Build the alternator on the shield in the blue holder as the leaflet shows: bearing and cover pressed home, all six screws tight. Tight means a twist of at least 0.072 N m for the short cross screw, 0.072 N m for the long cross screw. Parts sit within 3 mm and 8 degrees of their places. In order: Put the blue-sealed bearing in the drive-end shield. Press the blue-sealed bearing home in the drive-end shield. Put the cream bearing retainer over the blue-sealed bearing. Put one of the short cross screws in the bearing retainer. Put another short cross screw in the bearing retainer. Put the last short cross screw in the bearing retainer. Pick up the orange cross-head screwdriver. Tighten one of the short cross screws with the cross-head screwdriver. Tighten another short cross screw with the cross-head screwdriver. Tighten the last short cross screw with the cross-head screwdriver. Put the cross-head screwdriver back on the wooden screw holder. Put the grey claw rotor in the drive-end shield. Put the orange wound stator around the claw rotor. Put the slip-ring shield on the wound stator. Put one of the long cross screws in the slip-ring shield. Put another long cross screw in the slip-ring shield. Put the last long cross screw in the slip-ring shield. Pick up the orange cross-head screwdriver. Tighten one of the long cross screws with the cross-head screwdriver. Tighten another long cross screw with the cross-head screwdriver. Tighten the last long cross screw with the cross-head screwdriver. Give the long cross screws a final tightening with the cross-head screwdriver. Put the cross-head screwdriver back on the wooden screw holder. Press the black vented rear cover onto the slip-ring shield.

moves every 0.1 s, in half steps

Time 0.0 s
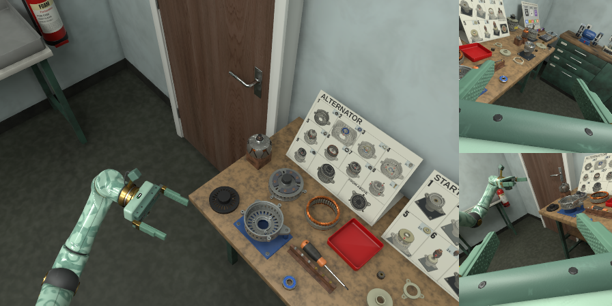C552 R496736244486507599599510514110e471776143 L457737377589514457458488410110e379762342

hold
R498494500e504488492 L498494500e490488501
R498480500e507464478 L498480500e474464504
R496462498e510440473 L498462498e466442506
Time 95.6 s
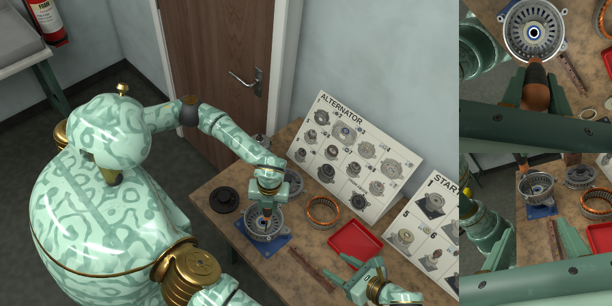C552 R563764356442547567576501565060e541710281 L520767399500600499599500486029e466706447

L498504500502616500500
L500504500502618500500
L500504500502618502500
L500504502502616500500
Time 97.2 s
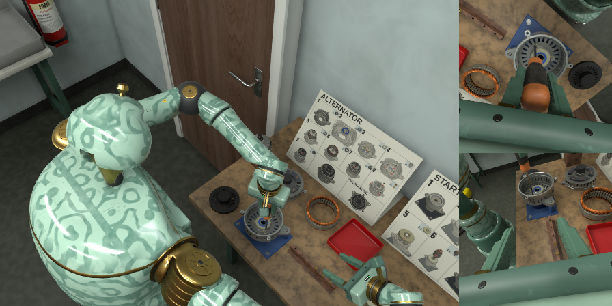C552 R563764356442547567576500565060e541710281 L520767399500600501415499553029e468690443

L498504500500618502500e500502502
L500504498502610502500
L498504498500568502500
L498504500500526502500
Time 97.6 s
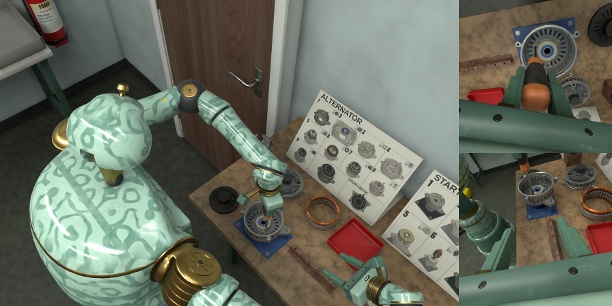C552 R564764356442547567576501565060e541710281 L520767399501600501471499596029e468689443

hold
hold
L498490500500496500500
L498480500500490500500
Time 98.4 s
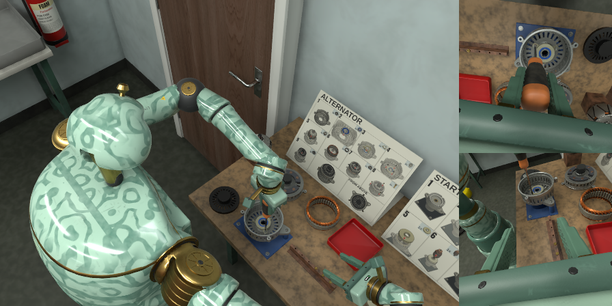C552 R564764356442547567576501565060e541710281 L520764399500600501444500583029e467688444

L500500500498390498500
L498498500498388498500
L498500500500388498500
L498500500500388498500
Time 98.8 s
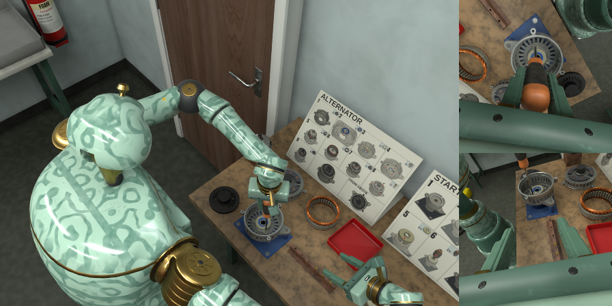C552 R564764356442547567576501565060e541710281 L520764399500600501400500505029e468690444

L498500500498388498500
L498500500498388498500
L498500500498388498500e500524506
L500500500500388498500
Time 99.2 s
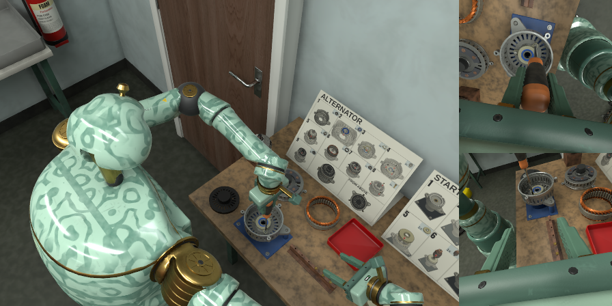C552 R564764356442547567576501565060e541710281 L520764399499600501423500436029e467694445

L500500500500388500500
L498500498498388500500
L498500498498388498500
L498500500500388498500
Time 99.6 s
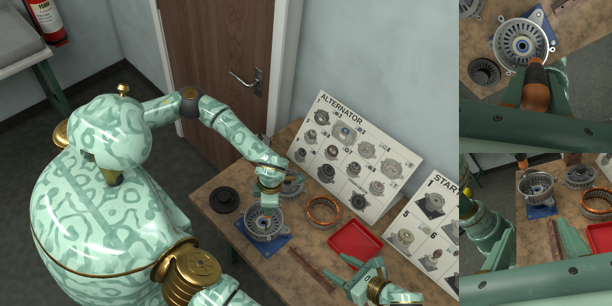C552 R564764356442547567576501565060e541710281 L520765399499600499507500400029e467698446

L500498500500388498500
L500500500500388500500
L500500500498388498500
L498500498498388498500
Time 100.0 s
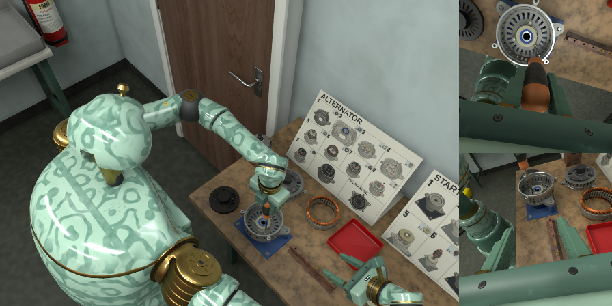C552 R564764356442547567576501565060e541710281 L520765399499600499579500438029e466701447

L498498500498388500500e496530502
L498500500500388500500
L500500500500388498500
L500502498500396498500
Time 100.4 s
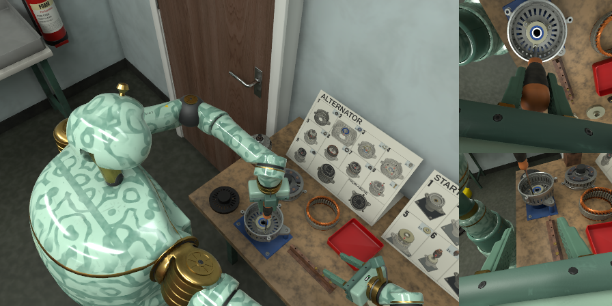C552 R564764356442547567576501565060e541710281 L520765399500600499598500518029e465707447

L500508500498434500500
L498514500
L500510500500514500500
L498506500500540500500
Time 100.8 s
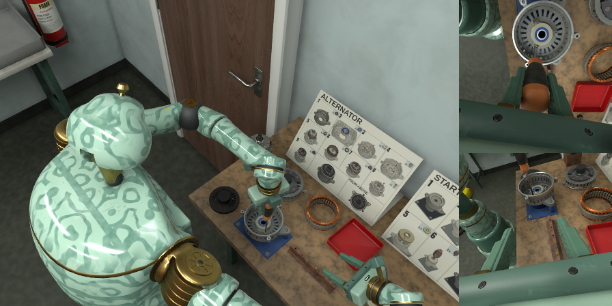C552 R564764356442547567576501565060e541710281 L520767399501600499591500541029e465710447

L498506500502572500500
L498504500502602502500
L498504500502614502500
L498504500502616502500
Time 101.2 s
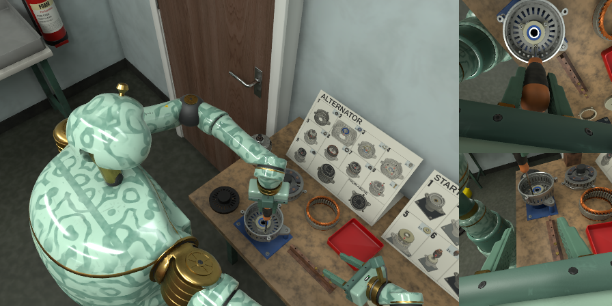C552 R564764356442547567576501565060e541710281 L520767399500600498597500476029e466705447

L498504500502618500500
L498504500502618500500
L500504502502618500500e504486494
L500504502502618500500
